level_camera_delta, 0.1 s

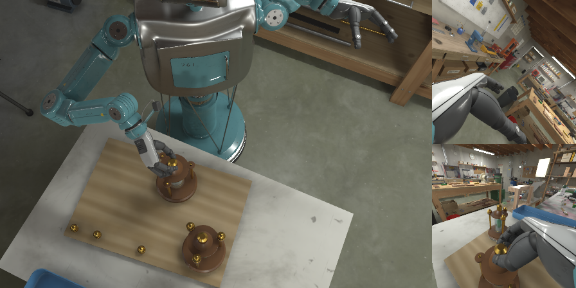R -124 1243 505, 61 79 -1, -1 -1 -100, 21, tips 16 27 124, 24 61 126, 7 64 125. L 410 937 720, 37 15 -92, -89 -23 -40, 96, tips 15 12 123, 21 -106 124, 4 -106 125. Camera 1437, 0 91 42, 100 0 0

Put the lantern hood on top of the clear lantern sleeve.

R500500500500500500504t500498500i500502500m500502500 L500500500500500500500
